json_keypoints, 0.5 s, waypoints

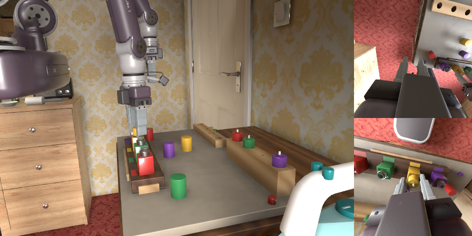R 317 38 109, 0 0 -100, -38 92 0, 38. L 409 320 227, 1 0 -100, -1 -100 0, 27. Base. Camera 262 -658 291, 23 95 -22, 97 -25 -4
{"right": {"points": [317.5, 37.9, 228.6, 328.0, 11.2, 108.5, 306.0, 64.7, 108.6]}, "left": {"points": [408.3, 319.9, 347.5, 409.1, 296.9, 227.4, 409.5, 343.9, 227.6]}, "base": [0.0, 0.0, 0.000]}

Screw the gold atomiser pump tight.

{"right": {"points": [318.0, 38.1, 228.8, 322.3, 29.2, 108.8, 312.6, 46.7, 108.8]}, "left": {"points": [408.5, 319.9, 347.4, 409.2, 297.0, 227.3, 409.6, 344.0, 227.5]}}
